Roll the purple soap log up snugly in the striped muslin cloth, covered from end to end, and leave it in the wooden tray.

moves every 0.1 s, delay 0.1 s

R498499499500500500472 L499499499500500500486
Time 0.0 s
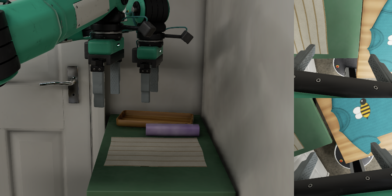C514 R478550464500600500481500402110e443513380 L502560505499600500480500402110e456517586

R494499498502500503500 L495500498495495506500
R486499495505500507460 L489503495487488516484
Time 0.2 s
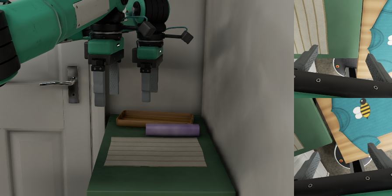C514 R478550464498600501481501402082e443513379 L501560505495600497483496401096e456518586

R482499495507500509472 L486504493483484522500
R483500496507501510465 L488502492482482523486
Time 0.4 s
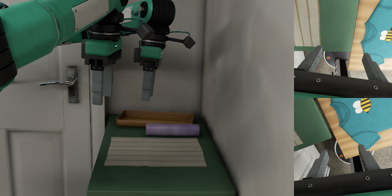C514 R474550463491599506481504402054e442516376 L499561503480596483497482402082e455521588

R486500500506504510500 L491501490483480524500
R489501503505506511500 L493500488484480524500
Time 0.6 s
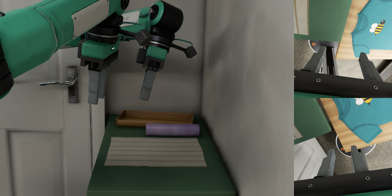C514 R471550463484598511478507403026e442519375 L497561501467588467516471406068e454526590

R492501505504508511500 L496500486485479523500
R493501506502509511500 L499501485486478524500
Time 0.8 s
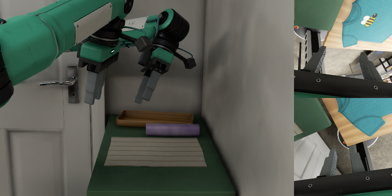C514 R469551465475595516470508405026e442521375 L496562498457574447542465416068e453530591

R495501507501510510500 L502500483487478524500e498516502
R496501508500511509500 L505500482488478524500
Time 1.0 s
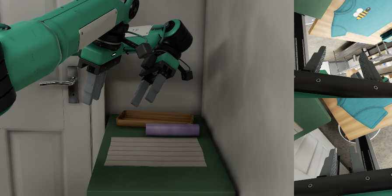C514 R469551466470594518464506407026e442523376 L497562495455563437557466425068e452534592

R497502508498512508500 L508500481488478524500
R499502508496512508500 L510501481489478524500
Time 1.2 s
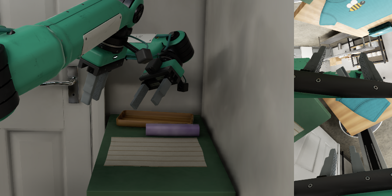C514 R468552468466592519455502411026e443523378 L499562491456549424574472439068e451538593

R501503508495512506500 L513502480490478524500
R502503508494513505500 L516502479490478525500
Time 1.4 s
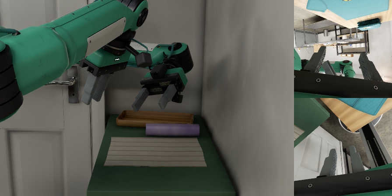C514 R469552470463591519447496415026e444523380 L502563487462535414587484454068e450542593

R504504507493513503500 L518502478491478525500
R506505506491513502500 L520503477492478525500
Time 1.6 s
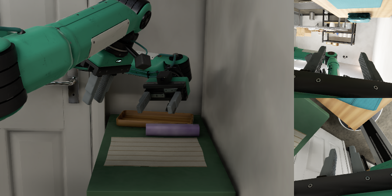C514 R470554472462591518439490421026e444523383 L506564482471522407595500470068e450546593

R508506505490513500500 L522504477493478525500e500512495
R509507504489513498500 L523506478493477526500
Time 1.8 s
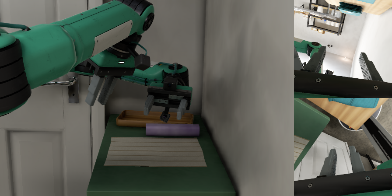C514 R472555473463592514432484429026e445521386 L512565477484513402597518486068e450549592

R510508503488512496500 L524506478494477526500
R511509501487511494500 L524508477496477526500
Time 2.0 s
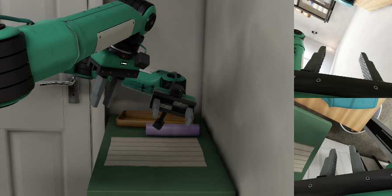C514 R474557474466594509425479437026e446518389 L517566473499506400593537501068e449551591

R512509499487510492500 L525509477497478526500
R513510497486510491500 L525509477498478526500
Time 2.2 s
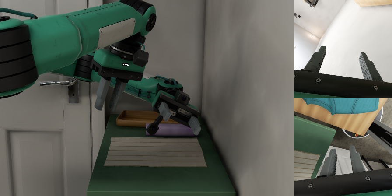C514 R477559474472596502419478446026e446516392 L523569468514506401582555515068e451553589

R514511495486508490500 L524509477500478527500
R515511493485507488500 L524510479501478526500
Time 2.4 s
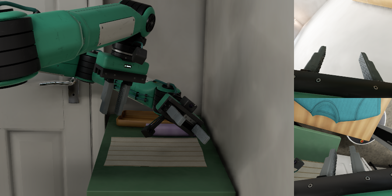C514 R481562473479597493414478454026e446513396 L529571463529510405565571527068e453551587

R510507494489505490500 L517507485501483519500
R503502497 L506502494
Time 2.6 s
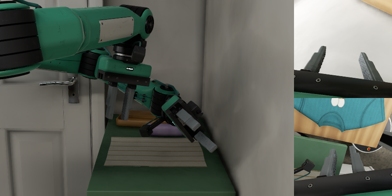C514 R484564472486598485411481460026e446511398 L533574460539516409549580535068e456546583

R499500499499500499500
L499499499500500500500
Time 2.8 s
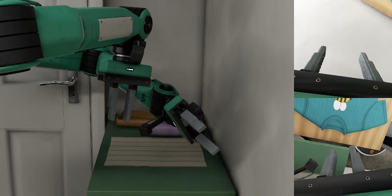C514 R484564472487598484410481460026e446511399 L534574460540517410547581536068e457546583

R499499499 L499499499
hold
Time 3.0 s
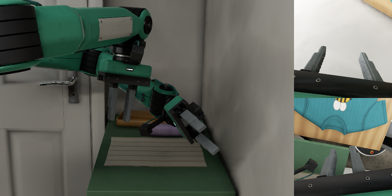C514 R484564472487598484410481460026e446511399 L534574460540516410547581536068e457546583

hold
R497498498 L497497498
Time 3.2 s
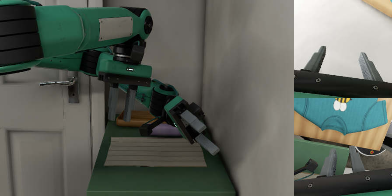C514 R484564472487598484410481460026e446511398 L534574460540516410547581536068e457546583

R497498498 L497497497
L497498498
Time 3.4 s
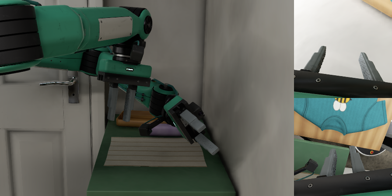C514 R483564472487598484410481460026e446511398 L533573459540516410547581536068e457545583

L498499499
hold
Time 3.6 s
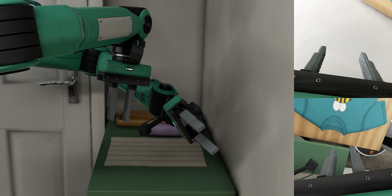C514 R483564472487598484410481460026e446511398 L533573459540516410547581536068e457545583

hold
B501498506
B504495518
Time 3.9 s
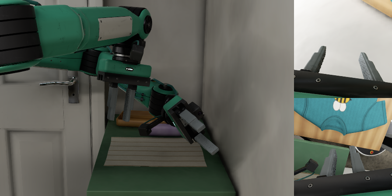C514 R484564472487598484410481460026e447511398 L533573459540516410547581536068e456545584

B507492532
B510488545
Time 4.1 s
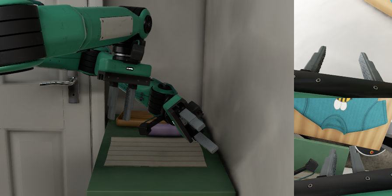C514 R484564475487598483412481456026e451511401 L534573465544516412546581538068e452545587

B512485556
B514483564
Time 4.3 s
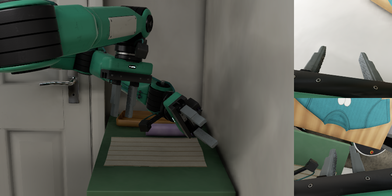C514 R486564483489598482416481450026e459511407 L536573476550516415543581541068e444545592

B516482569
B516481572
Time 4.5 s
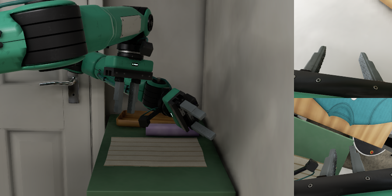C514 R486564493490598481421481442026e468511415 L537573491559517421538581545068e434545597

B516482571
B515483567
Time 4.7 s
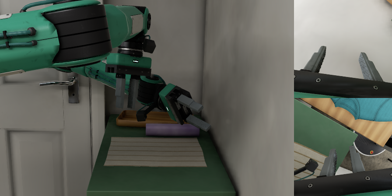C514 R486564504493598480428481433026e476511424 L537573508567517428533581549068e422545602

B513485560
B511487550
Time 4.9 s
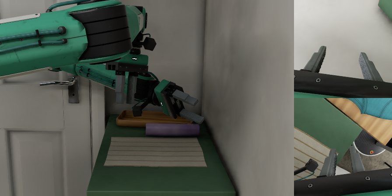C514 R485564514495598480435481426026e482511433 L535573523574516435528581552068e412545604

B508490537
B505494524
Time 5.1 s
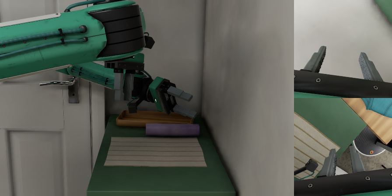C514 R483564520496598479440481422026e486511439 L533573533578516440524581554068e405545606

B502498510
hold
